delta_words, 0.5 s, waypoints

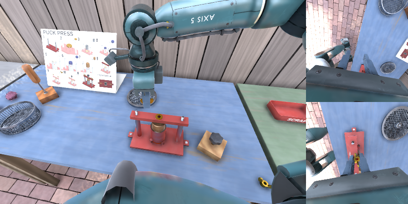R -19 282 285, 2 100 0, -1 0 100, 17. L -358 171 168, 1 100 -1, 16 1 99, 40. Base. Camera 1327, 0 71 71, 100 0 0

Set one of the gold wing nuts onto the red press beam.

R left 24 down 9 near 11 ccw 1 close 7 L right 0 B500500500
